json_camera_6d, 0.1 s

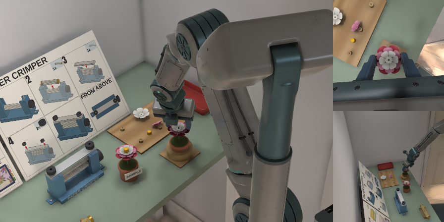R 35 37 1611, 15 47 87, 97 11 -22, 50. Camera 1158, -4 -78 -62
{"arm": {"position": [0.035, 0.037, 1.611], "rotation": [0.198, -0.877, 0.437, 0.969, 0.109, -0.222], "gripper": 0.050}}

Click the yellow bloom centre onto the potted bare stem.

{"arm": {"position": [0.034, 0.027, 1.604], "rotation": [0.199, -0.877, 0.437, 0.969, 0.109, -0.222], "gripper": 0.050}}
